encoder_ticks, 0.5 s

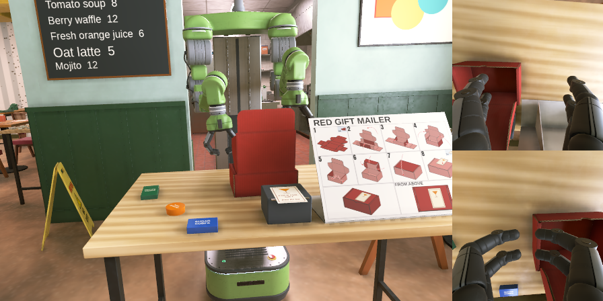R joints -8 -25 79 57 59 -141 -27, 463 -124 123, 0 7 -100, -2 100 7, 22, tips 18 -19 130, 18 19 131, -18 19 130, -18 -19 131. L joints -8 -33 96 53 69 -157 -13, 446 147 195, 1 -1 -100, -2 100 -1, 126, tips 18 74 147, 18 -74 147, -18 -74 147, -18 74 147. Torso joints 719. Base. Camera 1499 -174 368, -97 6 -22, 7 100 -4
1953,1765,2941,2693,2721,441,1745,22,18,-19,130,18,19,131,-18,19,130,-18,-19,131,1961,1677,3143,2654,2828,260,1901,126,18,74,147,18,-74,147,-18,-74,147,-18,74,147,719,0,0,2048

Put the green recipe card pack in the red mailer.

1953,1765,2941,2693,2721,441,1745,110,18,-70,148,18,68,148,-18,69,148,-18,-68,148,1961,1677,3143,2654,2828,260,1901,126,18,74,147,18,-74,147,-18,-74,147,-18,74,147,719,0,0,2048
